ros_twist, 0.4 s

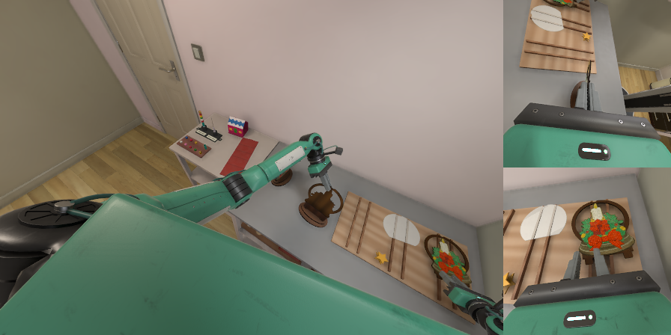R 437 -667 59, 77 -5 -63, -6 -100 0, 26. L 583 -155 201, -42 -61 -67, -90 39 21, 3. Base. Camera 125 21 829, 56 22 -80, 35 -94 0

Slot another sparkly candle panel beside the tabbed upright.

right_twist: {linear: {x: -0.001, y: 0.002, z: -0.035}, angular: {x: 0.00, y: 0.00, z: 0.02}}
right_gripper: {position: 0.026}
left_twist: {linear: {x: -0.076, y: 0.033, z: 0.009}, angular: {x: -0.17, y: -0.36, z: 0.00}}
left_gripper: {position: 0.000}
cmd_vel: {linear: {x: 0.000, y: 0.000}, angular: {z: 0.000}}
